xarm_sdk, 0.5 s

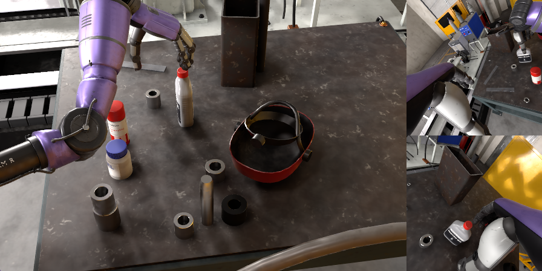R 1012 -327 292, -6 2 -100, 81 -59 -6, 125, tips 27 7 218, 37 157 219, 7 158 219, -22 158 212, -48 161 189. L 657 121 562, 0 0 -100, -100 0 0, 168, tips 26 19 216, 37 -182 218, 7 -183 219, -22 -184 213, -49 -181 180. Camera 4 -1315 1292, 56 45 -69, 61 -79 -2
right.set_servo_cartesian([1011.7, -327.2, 291.9, -176.7, 1.2, 54.1])
right.set_gripper_position(631)
right.move_thumb(26.6, 6.6, 217.8)
right.move_index(37.2, 157.1, 219.2)
right.move_middle(6.7, 157.9, 219.4)
right.move_ring(-21.8, 158.4, 212.5)
right.move_little(-48.1, 161.0, 189.4)
left.set_servo_cartesian([656.8, 120.8, 562.3, -179.7, 0.2, -89.9])
left.set_gripper_position(850)
left.move_thumb(26.3, 18.5, 216.2)
left.move_index(36.8, -182.4, 218.3)
left.move_middle(7.0, -183.0, 219.2)
left.move_ring(-21.9, -183.9, 212.8)
left.move_little(-49.0, -180.8, 180.0)

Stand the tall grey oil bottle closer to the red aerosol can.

right.set_servo_cartesian([1085.5, -359.7, 274.8, -179.9, -0.1, 44.4])
right.move_thumb(26.7, 6.6, 217.8)
right.move_index(37.1, 157.1, 220.1)
right.move_middle(6.8, 157.9, 218.7)
right.move_ring(-21.7, 158.2, 212.3)
right.move_little(-48.2, 161.6, 189.3)
left.set_servo_cartesian([656.8, 120.7, 562.6, -179.9, 0.1, -90.0])
left.move_thumb(26.2, 18.4, 216.2)
left.move_index(36.9, -182.3, 218.3)
left.move_middle(7.0, -182.9, 219.3)
